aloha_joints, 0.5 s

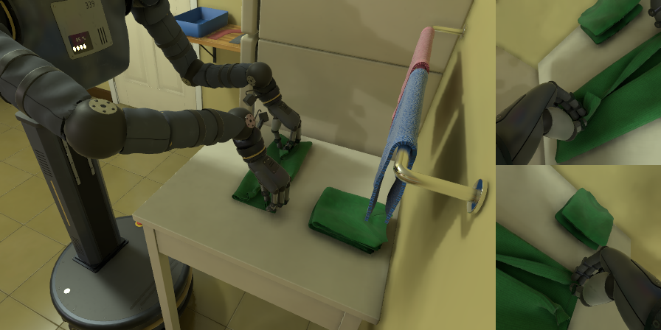R joints 72 3 -102 72 -137 65 -96, 571 70 824, -9 0 -100, 100 4 -9, 3, tips 16 39 123, 21 57 125, 5 58 125, -12 57 122, -27 59 109. L joints 6 29 -8 110 19 -77 20, 506 294 835, -4 0 -100, -100 -6 4, 4, tips 15 -39 124, 21 -58 125, 4 -59 125, -12 -58 122, -28 -59 109. Torso joints 733. Base. Camera 802 -524 1422, -36 71 -61, 88 47 4
[0.109, 0.506, -0.147, 1.919, 0.336, -1.342, 0.351, 0.05, 0.015, -0.039, 0.124, 0.021, -0.058, 0.125, 0.004, -0.059, 0.125, -0.012, -0.058, 0.122, -0.028, -0.059, 0.109, 1.253, 0.056, -1.784, 1.263, -2.396, 1.139, -1.682, 0.03, 0.016, 0.039, 0.123, 0.021, 0.057, 0.125, 0.005, 0.058, 0.125, -0.012, 0.057, 0.122, -0.027, 0.059, 0.109, 0.733, 0.000, 0.000, 0.000]

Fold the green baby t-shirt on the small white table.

[0.116, 0.512, -0.147, 1.924, 0.361, -1.395, 0.351, 0.23, 0.015, -0.028, 0.124, 0.021, -0.065, 0.125, 0.004, -0.065, 0.125, -0.012, -0.066, 0.122, -0.028, -0.069, 0.109, 1.254, 0.056, -1.767, 1.257, -2.325, 1.151, -1.727, 0.18, 0.015, 0.030, 0.124, 0.021, 0.063, 0.125, 0.004, 0.063, 0.125, -0.012, 0.064, 0.122, -0.027, 0.065, 0.109, 0.733, 0.000, 0.000, 0.000]
